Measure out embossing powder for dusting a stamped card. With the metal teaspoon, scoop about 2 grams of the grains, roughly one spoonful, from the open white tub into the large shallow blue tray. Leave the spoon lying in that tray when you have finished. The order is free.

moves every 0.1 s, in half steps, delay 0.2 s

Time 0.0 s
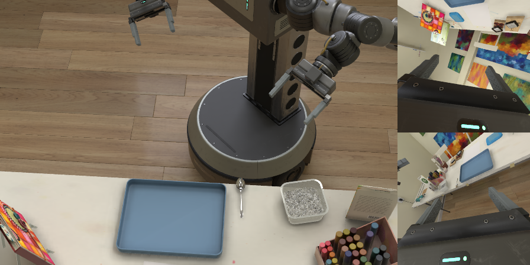C553 R459867623524540412409540493110e397864718 L552840527432537437571512431110e654838585

hold
R500496500 L500496500
R500490500e500490500 L500490500e500490500
R500478500e500478500 L500478500e500478500
R500466500e500468500 L500466500e500466502
R500456502e500458498 L500456502e498460498
R500452502e500450498 L500452502e498458496
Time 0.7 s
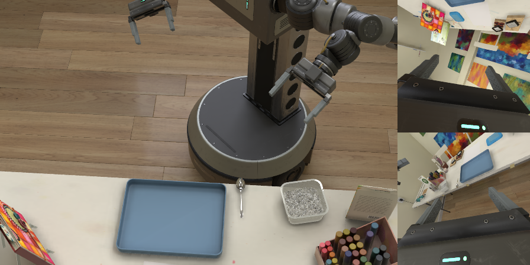C553 R459865623524540412409540493110e397862718 L552838527432537437571512431110e654836585

R500450500e500450498 L500452500e498456496
R500452500e500450500 L500450500e500454498
R500454500e500454500 L500452500e500454500
R500458500e500458500 L500458500e500456500
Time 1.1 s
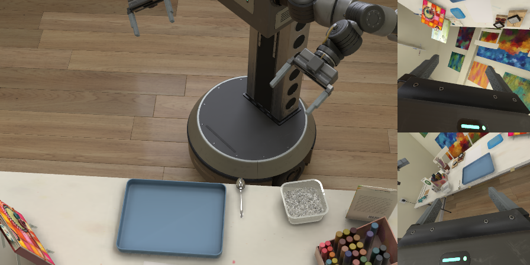C553 R459856623524540412409540493110e397852718 L552829527432537437571512431110e654828584

R500454500e500454500 L500454500e500454500
R500452500e500452500 L498452500e500452500
R500454500e500454500 L500454502e500454500
R500454502e500456500 L500456502e500456500
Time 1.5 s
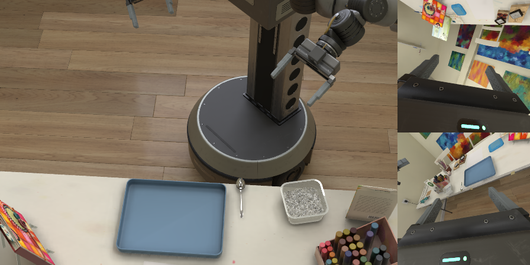C553 R459847623524540412409540493110e397843718 L552820527432537437571512431110e653819584

R500454500e500456500 L500454500e500454500
R500456500e500456500 L500454500e500452500
R500454500e500454500 L500454500e500452500
R500450500e500450500 L500450500e500452500
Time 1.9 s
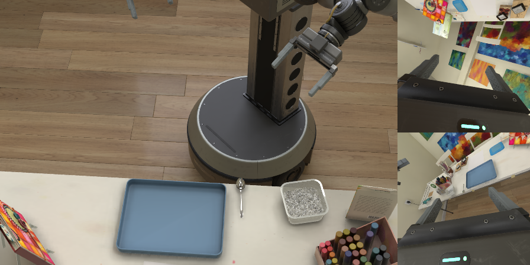C553 R459838623524540412409540493110e397834718 L552810527432537437571512431110e653809584

R500450502e500450500 L500450500e500452500
R500456500e500454500 L500454500e500454500
R500456500e500456500 L500456502e500456500
R500454500e500454500 L500454500e500454500
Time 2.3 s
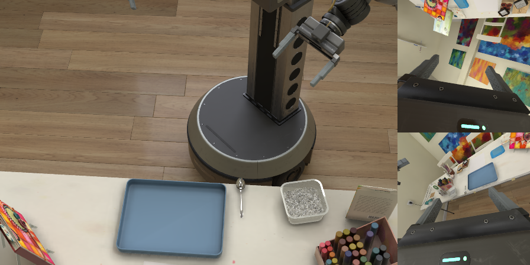C553 R459827623524540412409540493110e397822718 L552800527432537437571512431110e653798584

R500454500e500454500 L500454500e500452500
R500454502e500456500 L500454500e500452502
R500458500e500460500 L500458502e500458502
R500466500e500468502 L500466502e502462502
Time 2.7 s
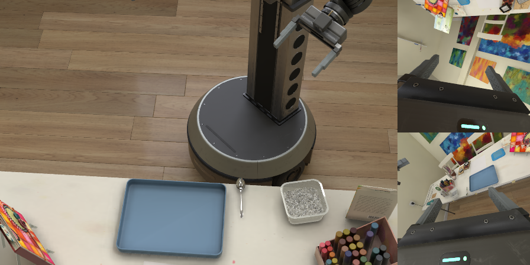C553 R459819623524540412409540493110e397816718 L552792527432537437571512431110e653791584

R500478500e502478502 L500478500e504472504
hold
L500498500
hold
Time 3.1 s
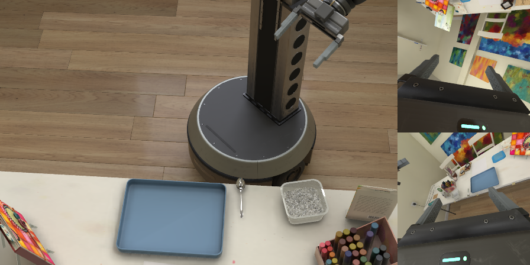C553 R459812623524540412409540493110e397809718 L552785527432537437571512431110e654783585

hold
hold
hold
L498500500
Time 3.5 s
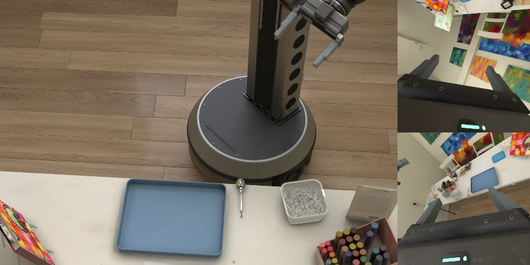C553 R459812623524540412409540493110e397809718 L552785527432537437571512431110e654783585

L490506498504502502500
L480514495508502504500e492496488
L470524489510504506500e488494484
L462534487514504508500e483498476
L452544485518504509500e479500469
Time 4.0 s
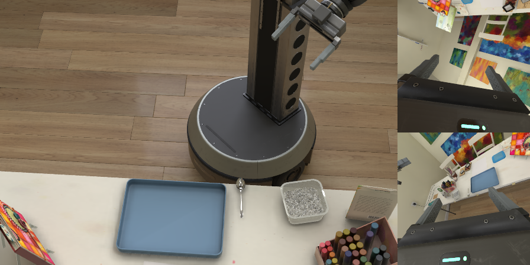C553 R459812623524540412409540493110e397809718 L549787526431538439570515430110e653783583

L445556484524504511500e473500463
L439570482528502511500e467500457
L435584480532500513500e467506455
L433602480536498515500e461514451
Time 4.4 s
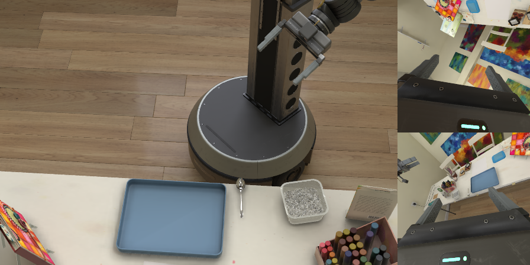C553 R459812623524540412409540493110e397809718 L540796523427541446567529432110e649782578

L437618482540496515500e459520451
L442638486542492515500e459532451
L448654490546486515500e455542451
L454670495549482517500
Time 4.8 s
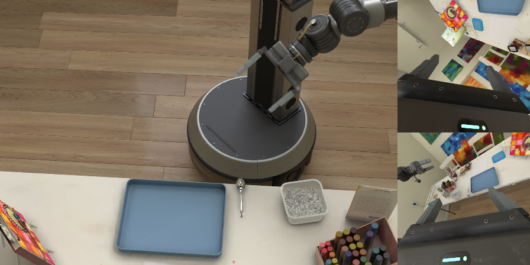C553 R459812623524540412409540493110e397809718 L527817519423547456564552443110e641785568

L454678503547478517500
L446678516545474519500
L431658522539472521500e433612462
L413618525533474525500e431628474
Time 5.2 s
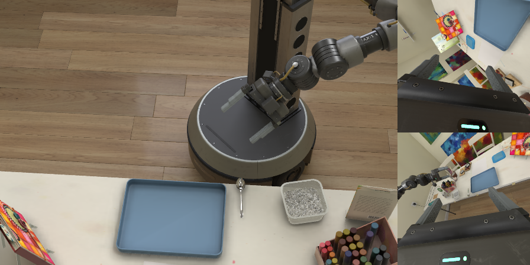C553 R459812623524540412409540493110e397809718 L517851519423552463563572472110e632795559

L399574523525474529500e430636488
L393536519521472531500e428634502
L396518517521470533500e424634514
L408510513523466531500e425632528
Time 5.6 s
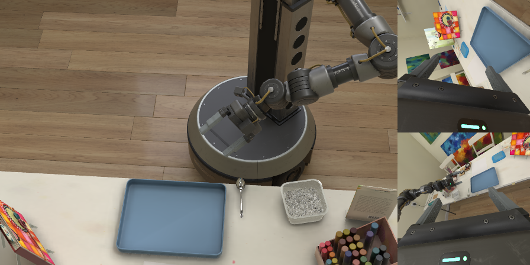C553 R459812623524540412409540493110e397809718 L500872523421547460551586499110e618819553

L424514510527464529500e427630542
L440520508531460527500e430626556
L458534507535458525500e432620570
L474544507539456521500e434612580
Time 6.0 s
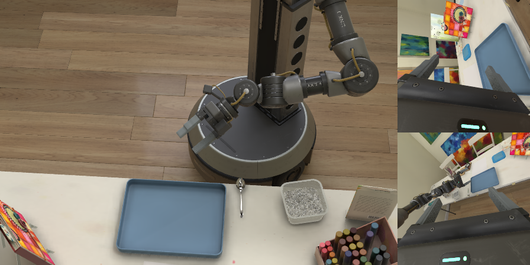C553 R459812623524540412409540493110e397809718 L481876526424539448527592528110e600850561

L490556508543454519500e439604590
L508566504546450515500e441592594
L528576491550440515500e441580596
L557582470558426514500e439566588
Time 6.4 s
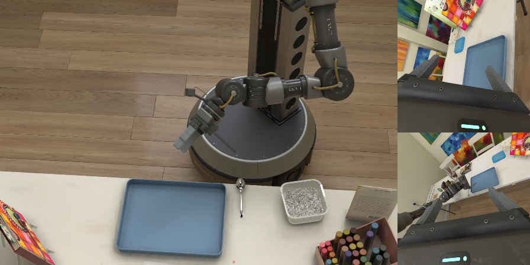C553 R459812623524540412409540493110e397809718 L478885527435545439506583555110e591866573

L591588451564410514500e436548574
L616584441569400516500e437530550
L624576446567396516500
L621562460563396516500
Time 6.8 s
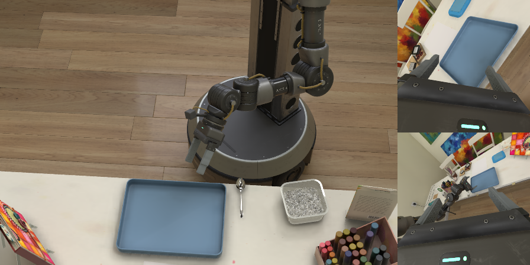C553 R459812623524540412409540493110e397809718 L494904519468570436456549575110e576881594

L607550479559404516500
L588538493553412516500
L568530504546424515500
L552520510538434511500
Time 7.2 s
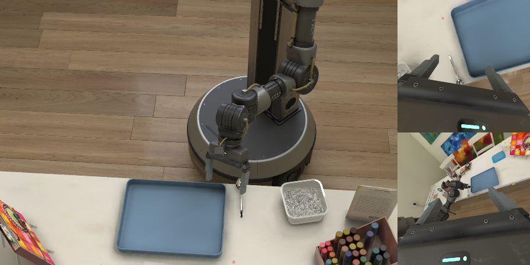C553 R459812623524540412409540493110e397809718 L515915515495591458411515544110e566882595

L538514515532446509500
L526510515526458507500
L514508512520470505500
L508504508514480504500
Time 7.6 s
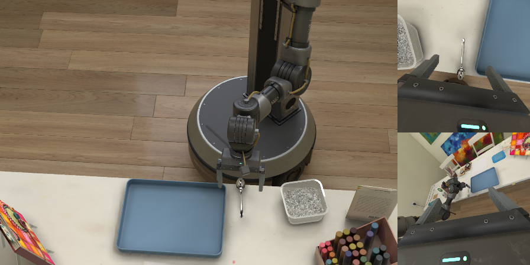C553 R459812623524540412409540493110e397809718 L524919517500598480400502508110e562880592

L504502504
hold
hold
L500498500
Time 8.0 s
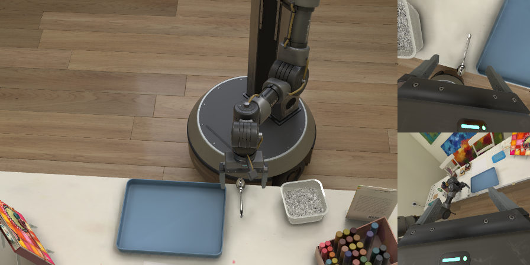C553 R459812623524540412409540493110e397809718 L525920518500599486400500500110e561879591

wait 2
L500502498502500500460
L500506496502500500460
L498512492506500500460
L498518490508500500460
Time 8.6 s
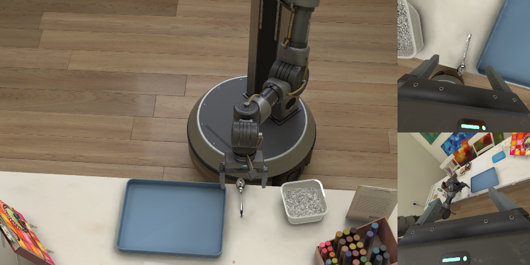C553 R459812623524540412409540493110e397809718 L525920518500599486400500500110e561879591

L498520486510500500460
L498522484510500500460
L498522484510502500470
L498522486510500502500
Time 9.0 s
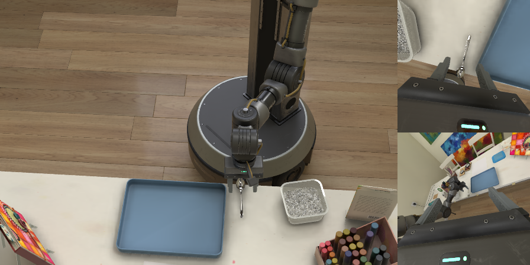C553 R459812623524540412409540493110e397809718 L524923516500600491400500500054e557877589

L498524492508500502500
L498528496506500500500
L498532504
L498534510
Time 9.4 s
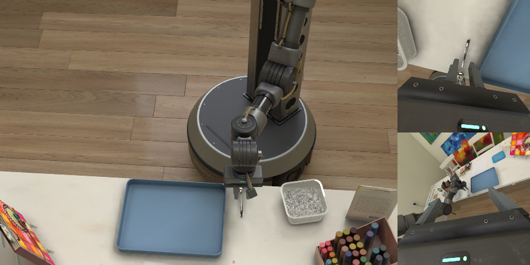C553 R459812623524540412409540493110e397809718 L524928514500600498400500500024e552874585

L498532512
L500526506
L502518502
L500512500
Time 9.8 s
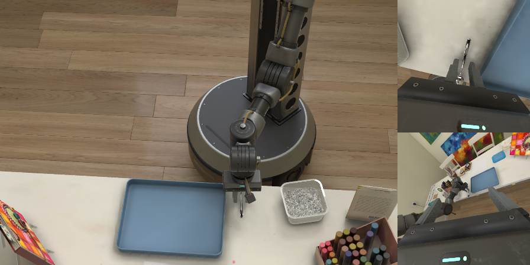C553 R459812623524540412409540493110e397809718 L523934515500600500400500500024e550874586

hold
hold
hold
L500500502500500500476
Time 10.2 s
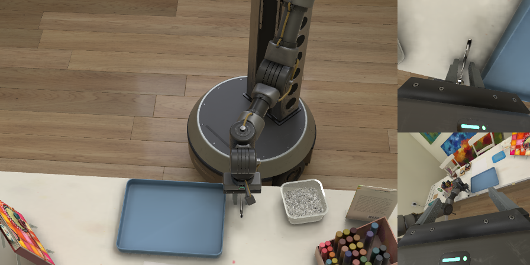C553 R459812623524540412409540493110e397809718 L523937515500600500400500500024e550874586

hold
hold
hold
L502498500
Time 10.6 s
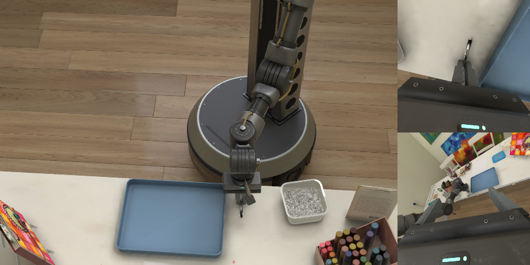C553 R459812623524540412409540493110e397809718 L523937515500600500400500500006e550874587

L502490500
L502480498
L506466494500504500500
L516452486500510500500
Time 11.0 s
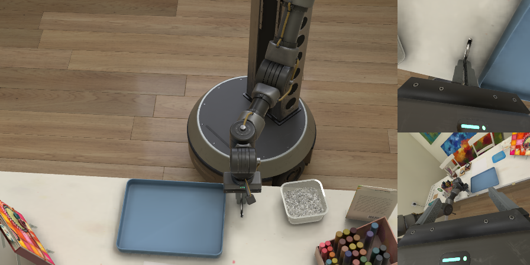C553 R459812623524540412409540493110e397809718 L524936515500600500400500500006e550874586

L529446473500518500500
L541444463500524502500
L549450457500528502500
L553456452498530500500
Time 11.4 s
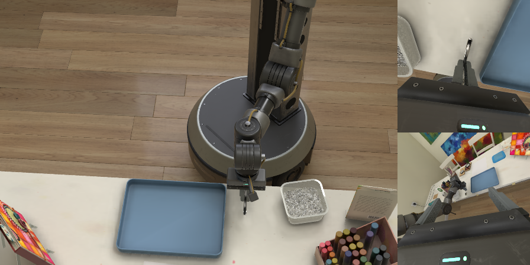C553 R459812623524540412409540493110e397809718 L527927512500600499400500509006e553874584

L557470452498534500500
L559482452498534500500
L561490452498536500500
L561494452498536500500
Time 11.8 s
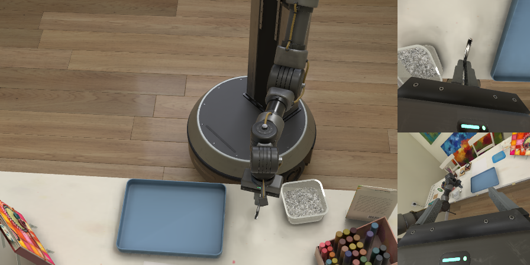C553 R459812623524540412409540493110e397809718 L539919501499600499405500533006e558870577

L561496454498534500500
L557496458498530500500
L543498471498524500500
L529498481498516502500
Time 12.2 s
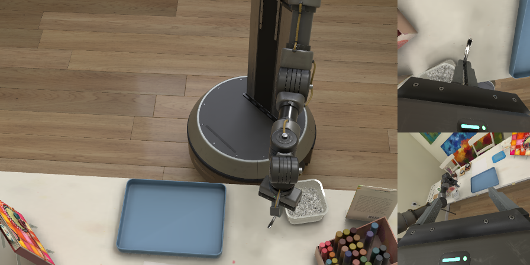C553 R459812623524540412409540493110e397809718 L550918493499600498414500552006e562866572

L514498492498508500500
hold
hold
hold
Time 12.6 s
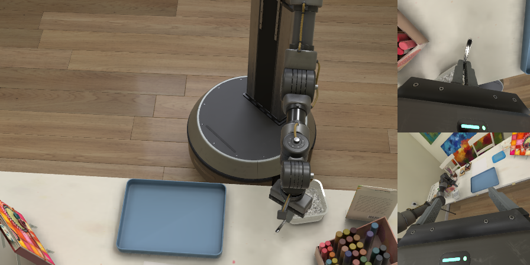C553 R459812623524540412409540493110e397809718 L555918489498600497420500560006e565863568

L500500500494500504500
L502500502488498510500
L504500504478496517500
L506500506473496519500
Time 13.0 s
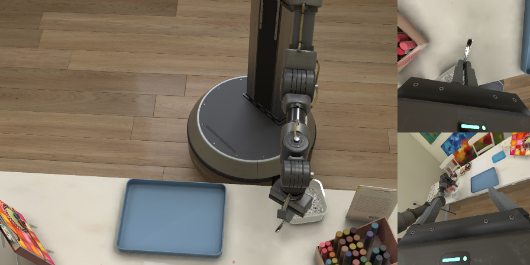C553 R459812623524540412409540493110e397809718 L555918489496600495420500560006e565864569

L508500508469496523500
L508500510467498523500
L510504514467498521500
L512510516471498519500
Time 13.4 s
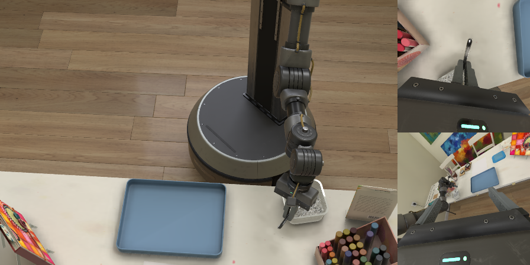C553 R459812623524540412409540493110e397809718 L556918490482596476418499558006e562872579

L515516518474498517500
L515522520478500515500
L515526524484500510500
L515524524490500506500
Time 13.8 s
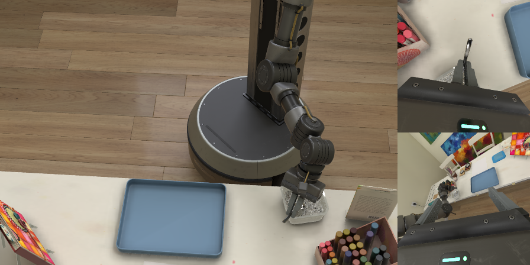C553 R459812623524540412409540493110e397809718 L559920494471586458418500557006e552876589

L515522524498500500500
L515516522504500498500
L515514522510500494500
L515514520512500492500
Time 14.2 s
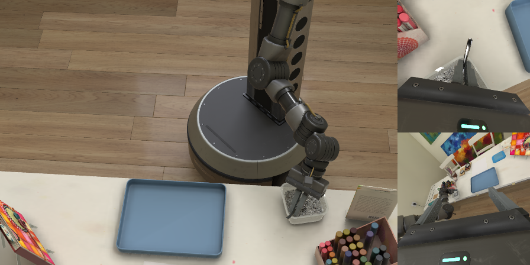C553 R459812623524540412409540493110e397809718 L562925498468583454418500557006e546877593

L515512520514500492500
L513506520512500494500
L513496520504500498500
L513486520496500502500
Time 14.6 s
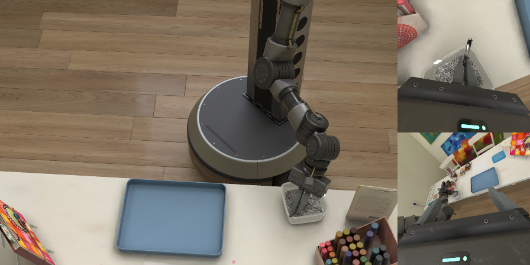C553 R459812623524540412409540493110e397809718 L564927502472587460418500557006e550879596

L513472518488500508500
L510462516482500513500
L506460512482500511500
L504464508488500508500
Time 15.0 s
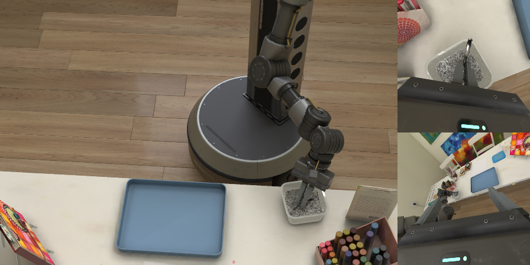C553 R459812623524540412409540493110e397809718 L567924506470585457418500557006e547879597

L502470502496500502500
L500474496504500498500
L496482492512500492500
L496488490520500487500
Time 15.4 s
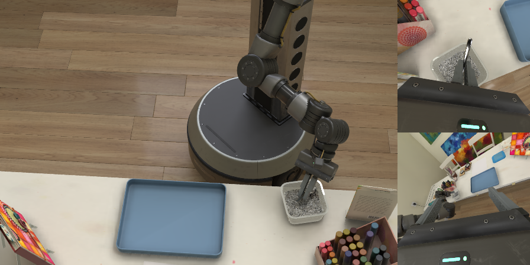C553 R459812623524540412409540493110e397809718 L568916507466581452418500557006e538874594

L492498490526500483500
L492504490531500479500
L494508492533500477500
L496508494533502477500
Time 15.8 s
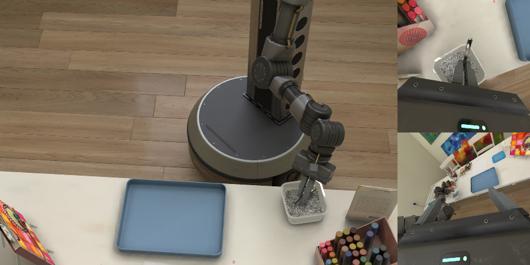C553 R459812623524540412409540493110e397809718 L566915505475589463418500557006e549879596

L498508496528502483500
L500504498520500487500
hold
L500498500
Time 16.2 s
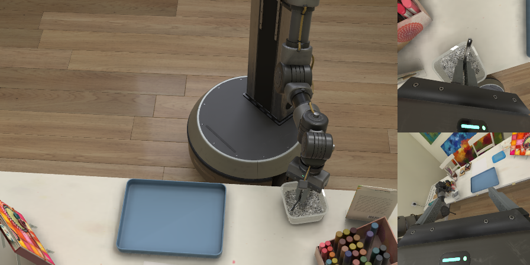C553 R459812623524540412409540493110e397809718 L566917504488598483418500558006e564879590

hold
L500500500500500500500
hold
hold
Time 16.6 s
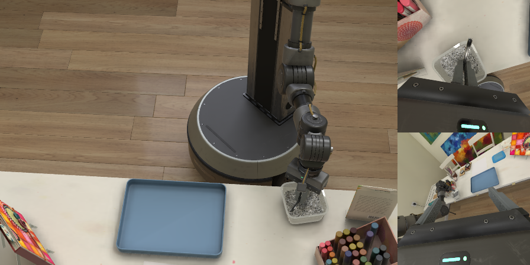C553 R459812623524540412409540493110e397809718 L566917504490598485418500557006e566878588

L500496498494500504500
L498492498486500508500
L496488496476500517500
L496486496471500521500
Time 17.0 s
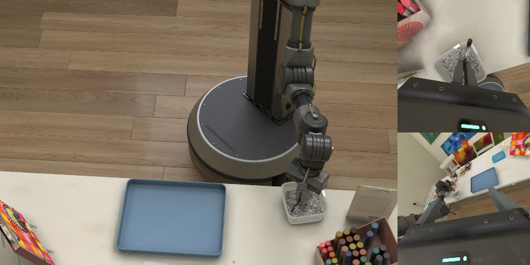C553 R459812623524540412409540493110e397809718 L566917503488598483418500557006e566878588

L498484498467500523500
L500486500465500523500
L502486500465500523500
L502488502467498523500
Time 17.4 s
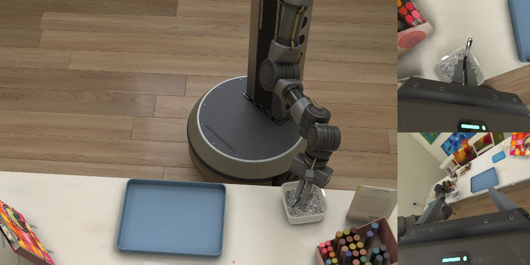C553 R459812623524540412409540493110e397809718 L565914503474590464418500558006e554879593

L502492502471498519500
L500496504478500513500
L498500500494500502500
L498502494512500494500
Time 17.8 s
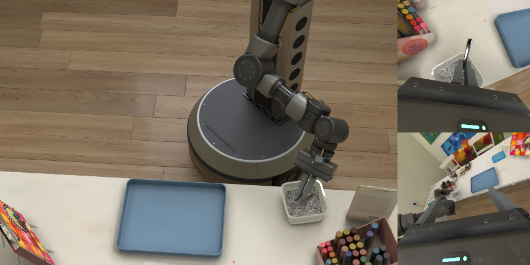C553 R459812623524540412409540493110e397809718 L565912503462575446418500557006e534869589

L496504490524500485500
L494504488529500479500
L492506488533500477500
L492508490533500477500
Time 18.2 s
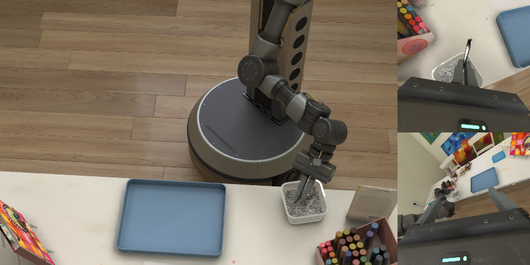C553 R459812623524540412409540493110e397809718 L564912502469583454418500557006e543876593

L494508494529500481500
L496506496524500485500
L500502498514500492500
hold
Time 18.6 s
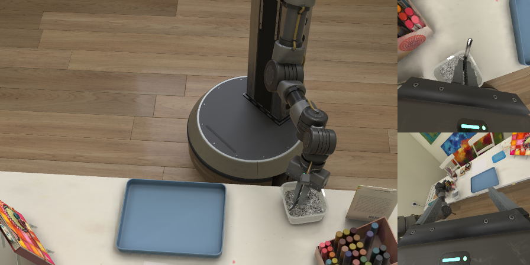C553 R459812623524540412409540493110e397809718 L563914500480594471418500557006e557879591

L500498502
hold
hold
L490500498500502500500
